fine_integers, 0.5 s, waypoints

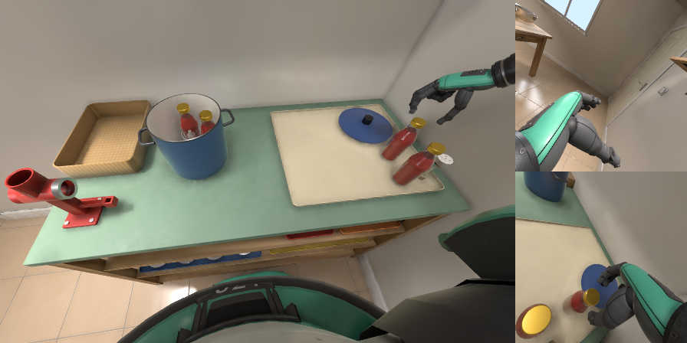R 455 -573 193, 0 0 -100, 83 56 0, 57, tips 15 11 124, 23 83 126, 7 84 126, -10 40 66, -22 39 60. L 276 613 256, 83 46 -32, 48 -88 -1, 96, tips 15 12 123, 21 -106 124, 4 -106 125, -13 -107 122, -28 -104 102. Base. Camera 105 -14 542, 56 -11 -82, -18 -98 1
45488,-57308,19340,-14707,-27750,68,5729,1472,1075,12423,2342,8254,12575,667,8355,12562,-965,4047,6563,-2173,3948,5961,27645,61277,25579,-22672,-5764,-16139,9600,1505,1198,12309,2111,-10566,12423,397,-10620,12530,-1256,-10690,12154,-2813,-10440,10220,0,0,0

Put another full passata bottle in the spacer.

45558,-57195,18291,-14706,-27757,61,4704,1472,1675,12423,2342,7854,12575,667,7855,12562,-964,4047,6569,-2161,3949,5971,27681,61261,25549,-22672,-5766,-16140,9600,1503,1195,12310,2112,-10563,12425,397,-10616,12531,-1257,-10692,12153,-2814,-10438,10221,9,7,-4
